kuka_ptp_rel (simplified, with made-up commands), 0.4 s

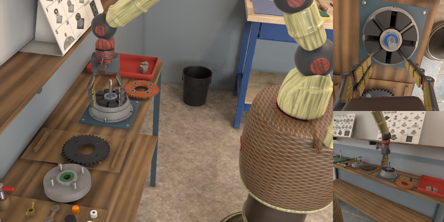R joints 0 32 29 70 3 51 79, 689 43 88, -1 1 -100, -99 -17 1, 85. Torso joints 246. Base. Camera 373 1166 800, 7 -84 -54, -99 -12 6

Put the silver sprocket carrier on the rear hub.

PTP_REL {A1 -0.14, A2 -1.15, A3 -0.46, A4 0.37, A5 -0.09, A6 1.06, A7 0.22}
GRIP(71.6)
